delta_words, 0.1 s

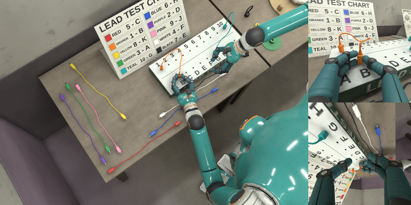R 263 1217 585, -49 87 -8, 15 0 -99, 35, tips 0 -27 145, 12 26 147, -12 26 147. L 110 1282 552, -27 12 96, 96 6 26, 8, tips 0 14 144, 12 -12 146, -12 -11 147. Base. Camera 1351, 0 95 32, 100 0 0

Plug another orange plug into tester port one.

R right 0 open 1t500500500i500500500m500500500 L up 3 away 1 tipaway 0 close 8t500490496i500508497m500511495 B500500500
